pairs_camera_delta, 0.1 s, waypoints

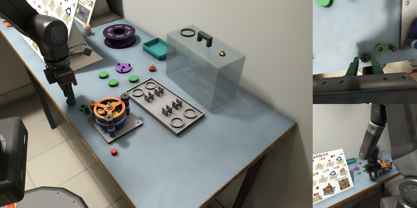R -278 -24 822, 1 73 68, 55 56 -62, 34. Base. Camera 567, -1 -73 -68

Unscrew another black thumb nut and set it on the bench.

position x=+0 y=-11 z=-11 rotation rx=+0.0 ry=+4.5 rz=+4.2 | base forward=-1 left=+0 turn_left=+0.0
